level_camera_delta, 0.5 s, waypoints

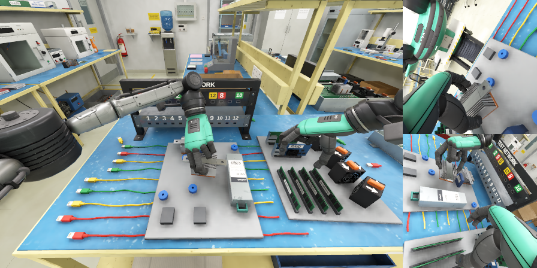R 267 300 284, 0 100 -1, -77 1 64, 69, tips 15 5 124, 24 88 125, 6 89 125, -10 40 66, -22 39 59. L 7 339 302, 34 94 -4, 13 0 99, 50, tips 15 -14 124, 24 -79 126, 7 -79 125, -10 -41 56, -22 -41 51. Base. Camera 431, 0 62 79, 100 0 0

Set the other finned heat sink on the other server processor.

R491500503501503499501t500500500i500500500m500500500r500500500l500500500 L436447498498436510485t501473494i499514498m500514497r499499499l500500501 B500500500
